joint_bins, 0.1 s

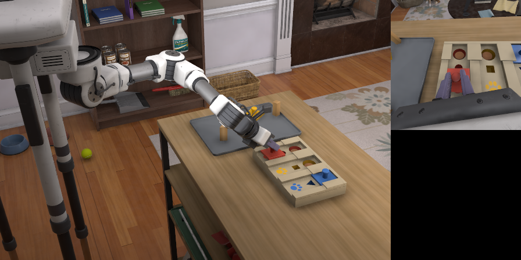R joints -43 82 98 116 146 89 -101, 804 -67 68, 66 23 -71, 40 -91 9, 21. Torso joints 633. Base. Camera 375 -1357 966, 12 84 -53, 99 -16 -4

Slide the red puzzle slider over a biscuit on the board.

132 129 130 126 128 131 129 44 128 128 128 128
